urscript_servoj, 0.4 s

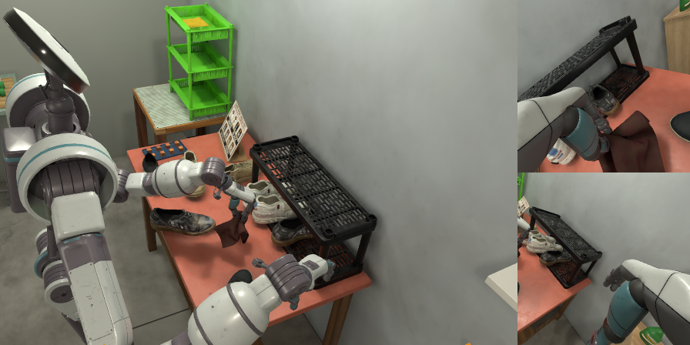R joints 3 53 32 110 75 -76 -19, 536 -574 389, 17 7 -98, 93 33 18, 108, tips 21 -6 153, 30 122 155, 6 122 154. L joints 27 13 -35 110 7 -83 24, 608 -24 166, 0 0 -100, -96 27 0, 1, tips 18 -39 153, 32 -60 154, 6 -60 154. Torso joints 562. Base. Camera -20 -1189 1399, 40 69 -61, 88 -46 7
servoj([0.0442, 0.9170, 0.5511, 1.9157, 1.3010, -1.3308, -0.3329]) # right
rq_move(24) # right
set_thumb([0.021, -0.006, 0.153]) # right
set_index([0.030, 0.122, 0.155]) # right
set_middle([0.006, 0.122, 0.154]) # right
servoj([0.4783, 0.2188, -0.6174, 1.9154, 0.1294, -1.4512, 0.4254]) # left
rq_move(253) # left
set_thumb([0.018, -0.039, 0.153]) # left
set_index([0.032, -0.060, 0.154]) # left
set_middle([0.006, -0.060, 0.154]) # left
set_torso([0.562])
set_base([0.000, 0.000, 0.0000])

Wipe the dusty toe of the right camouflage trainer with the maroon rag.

servoj([0.0253, 0.9028, 0.5543, 1.9479, 1.2881, -1.3282, -0.3273]) # right
rq_move(23) # right
set_thumb([0.022, -0.007, 0.153]) # right
servoj([0.4488, 0.3622, -0.6028, 1.9667, 0.3692, -1.2935, 0.2053]) # left
rq_move(255) # left
set_thumb([0.023, -0.064, 0.145]) # left
set_index([0.029, -0.045, 0.147]) # left
set_middle([0.007, -0.053, 0.150]) # left
set_base([0.000, 0.000, 0.0002])
